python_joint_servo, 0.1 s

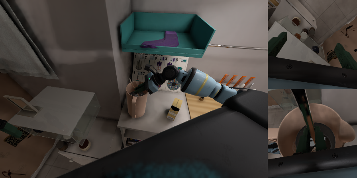R joints 48 56 -46 107 92 -53 145, 473 -200 209, 32 70 -64, 92 -40 2, 12. L joints 83 70 -67 119 -90 101 -131, 368 348 281, 0 0 -100, 0 100 0, 110. Torso joints 516. Base. Camera 90 -30 643, 65 -26 -71, -37 -93 0
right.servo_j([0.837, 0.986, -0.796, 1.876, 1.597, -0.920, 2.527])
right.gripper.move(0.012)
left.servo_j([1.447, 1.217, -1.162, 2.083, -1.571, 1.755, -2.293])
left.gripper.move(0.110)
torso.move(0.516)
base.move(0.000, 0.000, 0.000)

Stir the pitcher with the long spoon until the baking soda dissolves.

right.servo_j([0.826, 0.961, -0.778, 1.866, 1.601, -0.872, 2.492])
right.gripper.move(0.000)
